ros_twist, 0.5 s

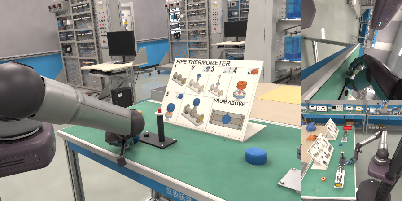R 387 41 825, 54 59 -60, -74 67 0, 25, tips 16 27 124, 23 68 125, 6 67 124, -10 42 56, -22 42 51. Base. Camera 190 -858 1214, 31 92 -26, 94 -34 -8

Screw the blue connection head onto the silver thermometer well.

twist: {linear: {x: 0.000, y: 0.000, z: -0.004}, angular: {x: 0.01, y: 0.00, z: 0.00}}
gripper: {position: 0.010}
thumb: {thumb_x: 0.000, thumb_y: 0.000, thumb_z: 0.000}
index: {index_x: 0.000, index_y: 0.000, index_z: 0.000}
middle: {middle_x: 0.000, middle_y: 0.000, middle_z: 0.000}
ring: {ring_x: 0.000, ring_y: 0.000, ring_z: 0.000}
little: {little_x: 0.000, little_y: 0.000, little_z: 0.000}
cmd_vel: {linear: {x: 0.000, y: 0.000}, angular: {z: 0.000}}
